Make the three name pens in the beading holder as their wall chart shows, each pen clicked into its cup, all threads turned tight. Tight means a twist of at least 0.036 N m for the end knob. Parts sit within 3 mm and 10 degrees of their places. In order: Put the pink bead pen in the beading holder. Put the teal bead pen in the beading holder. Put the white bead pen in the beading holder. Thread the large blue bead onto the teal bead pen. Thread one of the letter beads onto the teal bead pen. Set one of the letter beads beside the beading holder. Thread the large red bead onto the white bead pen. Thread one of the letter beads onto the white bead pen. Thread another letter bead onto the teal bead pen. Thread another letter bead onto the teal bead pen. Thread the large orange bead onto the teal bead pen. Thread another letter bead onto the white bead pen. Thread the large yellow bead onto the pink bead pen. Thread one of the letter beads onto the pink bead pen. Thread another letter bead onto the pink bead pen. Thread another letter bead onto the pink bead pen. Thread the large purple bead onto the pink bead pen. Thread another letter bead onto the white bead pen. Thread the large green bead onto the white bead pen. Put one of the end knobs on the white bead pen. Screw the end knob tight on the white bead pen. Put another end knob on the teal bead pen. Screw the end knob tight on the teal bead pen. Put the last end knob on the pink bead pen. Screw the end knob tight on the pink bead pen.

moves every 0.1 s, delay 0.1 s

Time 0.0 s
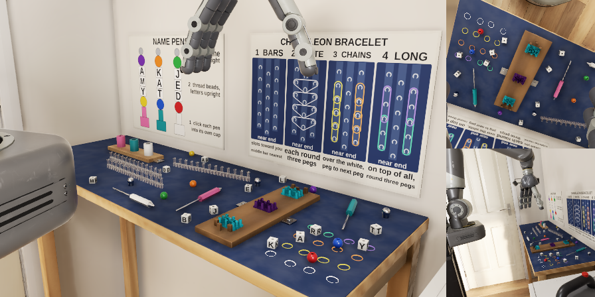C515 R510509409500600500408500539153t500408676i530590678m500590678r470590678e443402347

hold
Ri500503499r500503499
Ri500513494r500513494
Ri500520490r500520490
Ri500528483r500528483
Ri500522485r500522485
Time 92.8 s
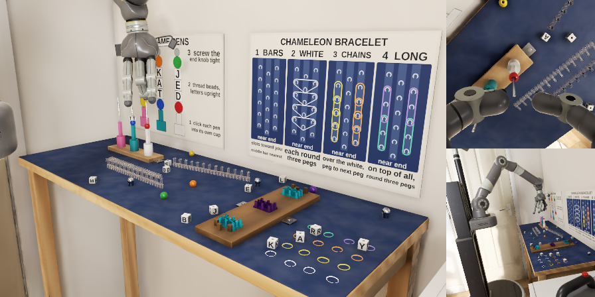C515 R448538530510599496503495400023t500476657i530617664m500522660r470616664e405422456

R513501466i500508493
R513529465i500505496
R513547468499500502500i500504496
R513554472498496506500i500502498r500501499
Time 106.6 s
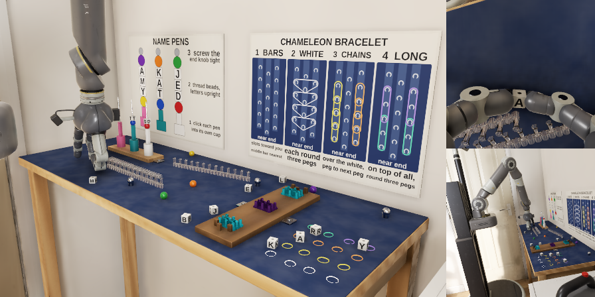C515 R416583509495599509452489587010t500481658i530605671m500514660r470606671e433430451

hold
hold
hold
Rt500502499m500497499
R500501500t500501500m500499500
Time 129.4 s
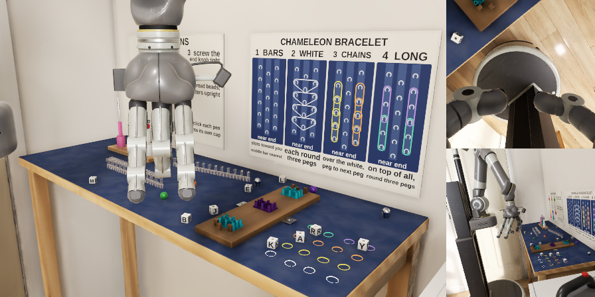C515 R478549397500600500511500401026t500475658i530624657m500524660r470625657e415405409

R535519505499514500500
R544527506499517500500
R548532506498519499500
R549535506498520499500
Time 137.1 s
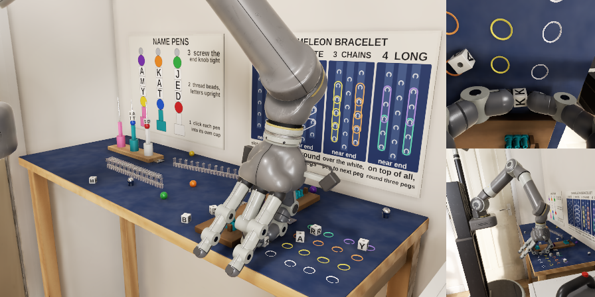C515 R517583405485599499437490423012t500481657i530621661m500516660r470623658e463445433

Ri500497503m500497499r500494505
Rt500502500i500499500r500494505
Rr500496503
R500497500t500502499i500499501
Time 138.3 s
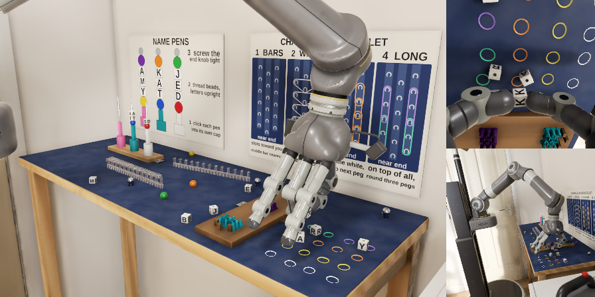C515 R538573411485599498437489423011t500482657i530606671m500515660r470611668e466450434

R540518511
R528519507
R517517504
R507512502501499499500
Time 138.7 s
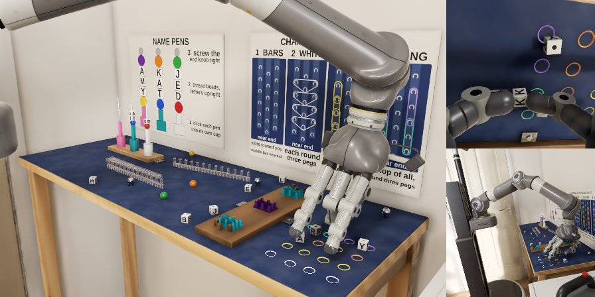C515 R554580416484599498437489423010t500482657i530605671m500515660r470611668e476468431

R502507500
hold
R500501500500500499500
R500500501
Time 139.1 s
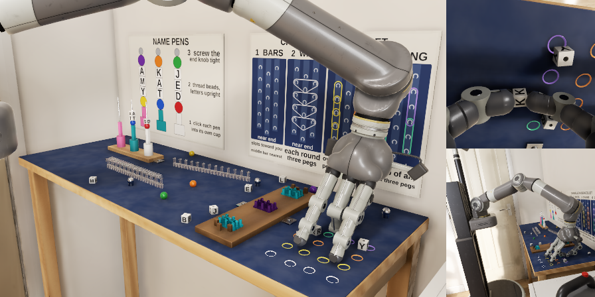C515 R555583416485599499438490422010t500482657i530605671m500515660r470611668e477472430

hold
Rm500497499r500502498
Rt500501500m500499500r500501499
R500501500t500499500m500501500r500501500
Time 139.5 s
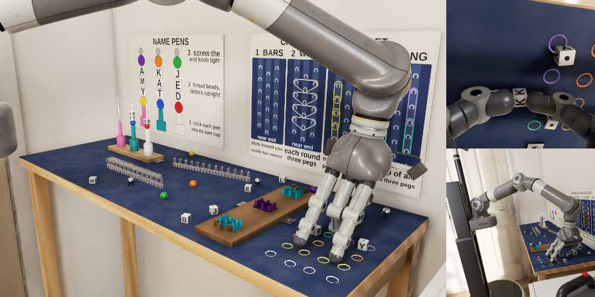C515 R555583416485599499438490422011t500482657i530605671m500515660r470610669e477471430

Rt500498500m500502500
Rt500496500m500503500
Rt500495500m500504499r500501499
R500499500i500507496m500505500r500507495
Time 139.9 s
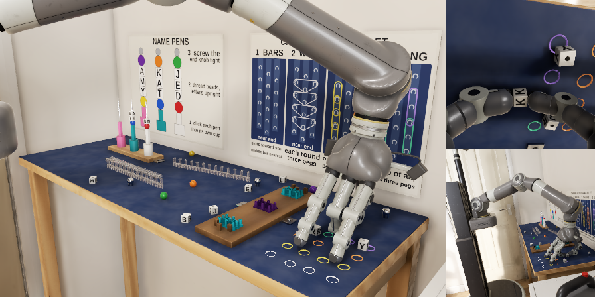C515 R555583416485599498438490422016t500479658i530605671m500518661r470610668e477472430

R500496500499498499500t500497500i500514490m500504500r500510492
R500493500498495498500i500516488r500511491
R499491500498492496500r500508493
R500491500497491495500i500507494
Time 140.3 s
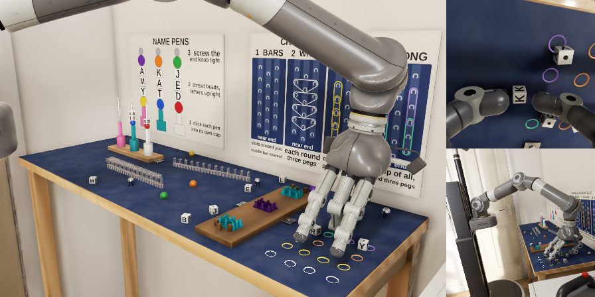C515 R555581416488599496442489419023t500476657i530619661m500522660r470620661e476470431

R500493501497491496500r500503497
R500496501497493497500
R499499500498496498500i500501499
hold
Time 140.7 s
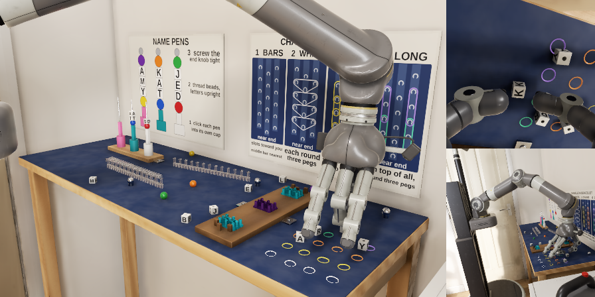C515 R555579416494599491451489413024t500476658i530624657m500522660r470624657e472464435

hold
hold
R501506500500499500500t500505500m500495499
R501512500500497500500
R500511499m500495500
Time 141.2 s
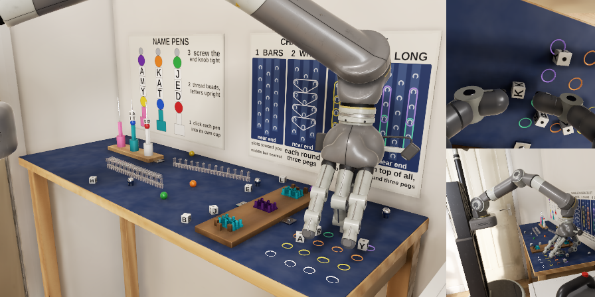C515 R555580416495599491452489413023t500476658i530624657m500522660r470624657e472464435

R500506499t500503500m500495500
R499502500t500503500m500495500
Rt500503500m500495500
Rt500499499m500499499
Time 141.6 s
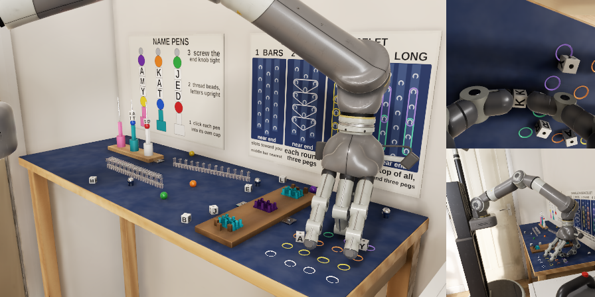C515 R555583416495599491454489412012t500481658i530624657m500516660r470624657e473466435

Rt500500499i500495504m500497498r500497503
Ri500493506r500495505
Rt500503499i500492506m500496498r500493506
Ri500492506r500492506
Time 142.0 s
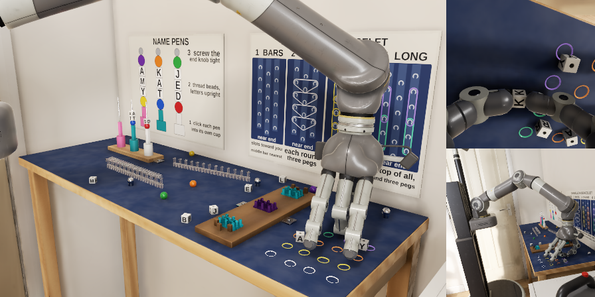C515 R555583416495599491454489412011t500480658i530621660m500515660r470622659e473466435

Ri500492506m500497499r500492506
R500498500i500494505r500492506
R500496500i500493504r500492505
R501495500500501500500i500494504r500494504
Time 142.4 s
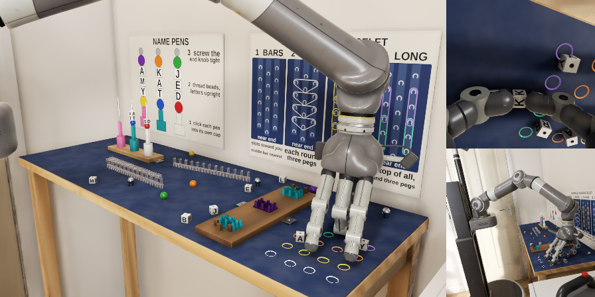C515 R555583416495599491454489412011t500481658i530612667m500515660r470613666e473466435

R501496500
R501499501500501500500m500496498r500497502
R500502501
R500504500500502500500
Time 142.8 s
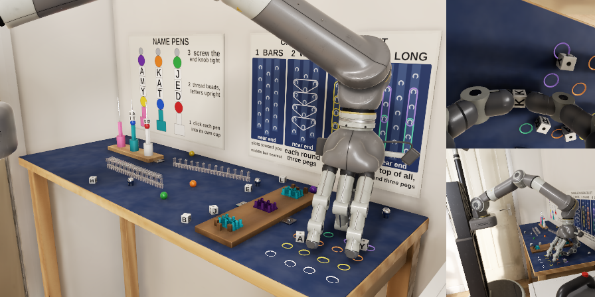C515 R555581416495599491453489413011t500481658i530606671m500515660r470607670e473466435

R500504500
R500502500500501500500
hold
hold
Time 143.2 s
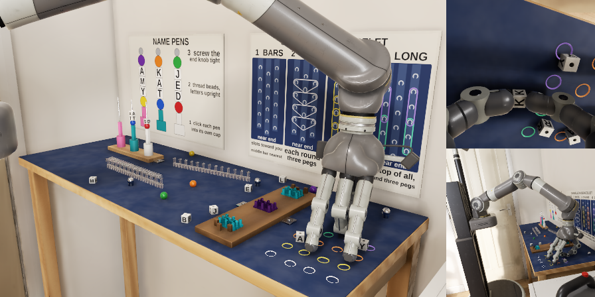C515 R555583416495599491451489414011t500481658i530606671m500515660r470605671e473467435

R500500500t500501499m500498499
R500501500t500499500m500499500
Rt500498500m500502500
Rt500497500m500503500
Rt500496500m500504500
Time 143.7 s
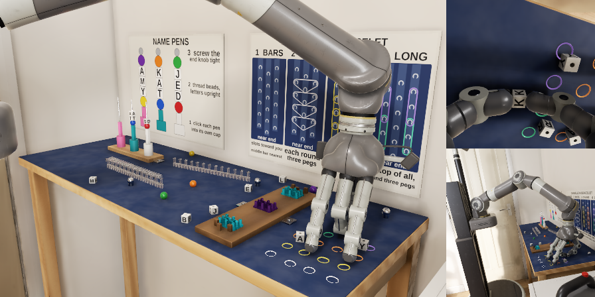C515 R555583416495599491451489414013t500480658i530606671m500516660r470605671e473467435

R500499500t500495500i500505497m500506500r500505497
R500497500501497500500t500497500i500512492r500512492
R500494500501492501500i500514490r500515490
R500491499501483503500i500512491r500513490
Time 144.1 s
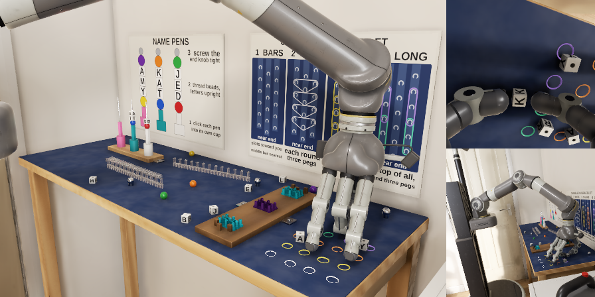C515 R555582416495599491454490412023t500476658i530614666m500521660r470613666e473466435

R500489500502473505500i500508493m500501500r500508493
R500489501502465507500r500505496
R501489500501461508500i500502498
R501490500499459508500
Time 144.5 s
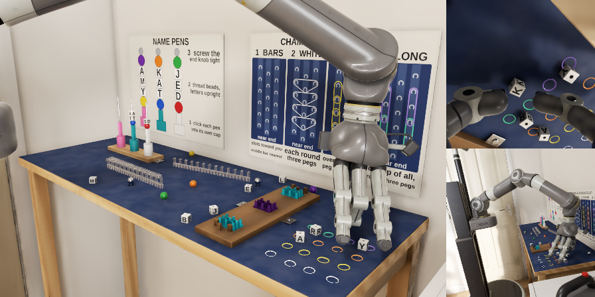C515 R555578416491599490498490401024t500475658i530621661m500522660r470624658e474464431

R501493500498458508500i500503497
R500497502497458508500i500505496
R500502501496459508500
R500506501495462506500i500504496
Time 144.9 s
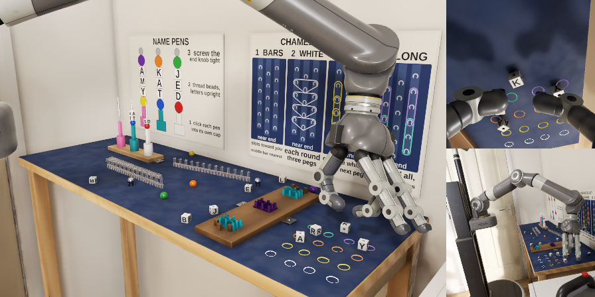C515 R556575416489597479560490420024t500475658i530623659m500523660r470624657e475465429

R500508501495468504500i500501499
R499507501496477503500
R500505501497486501500
R500503500499494500500
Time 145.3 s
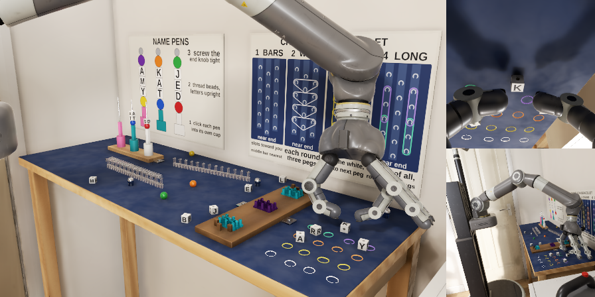C515 R556578416494595469588490454024t500475658i530625657m500523660r470624657e474465433

hold
hold
hold
R500506500499505500500t500505500m500495500
R500512500499509500500
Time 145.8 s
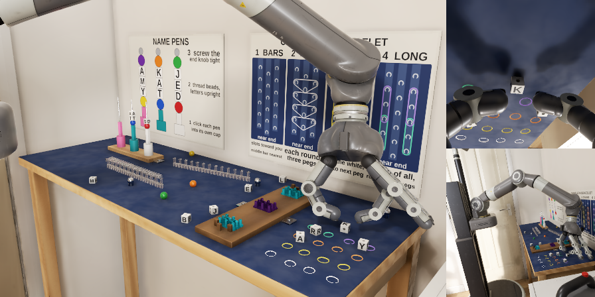C515 R556579416495595468590490457024t500475658i530625657m500523660r470624657e473465433

R500512501m500495500
R500507500500502500500t500503500m500495500
Rt500503500m500495500
Rt500503500m500495500
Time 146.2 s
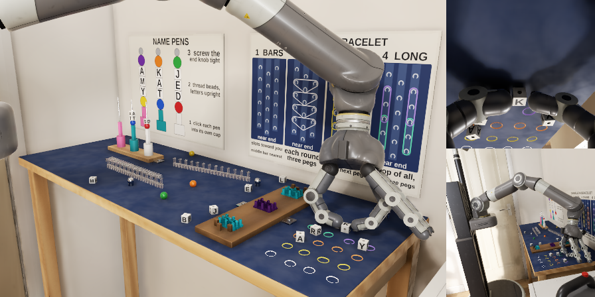C515 R556583417492594468586490449014t500480658i530625657m500517660r470624657e475470433

Rt500499500m500499499
Rt500500499i500496504m500497498r500498502
Ri500493506r500494505
Rt500502499i500493506m500496498r500493506
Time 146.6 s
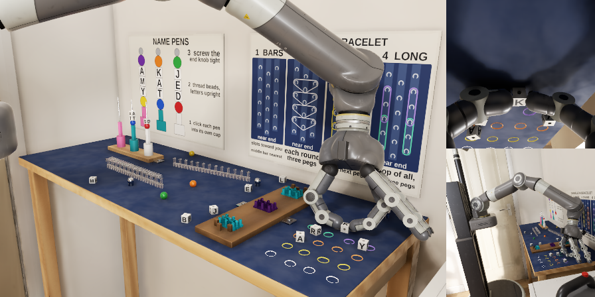C515 R556583417492594468586490449012t500480658i530624657m500515660r470624658e475470433

Ri500493506r500493506
Ri500493505r500493505
R500497500i500495503r500496503
R499492499501501499500
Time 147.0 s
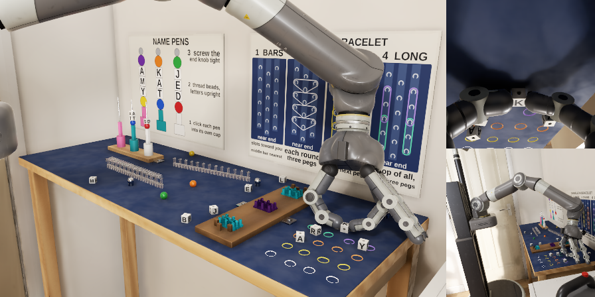C515 R556583417492594468586490449011t500480657i530615665m500514660r470616665e475470433

R498482497505507496500i500496503r500496502
R496473492508515493500i500493504e491464484
R492469484512523488500
R487470478514529484500i500497502r500495503
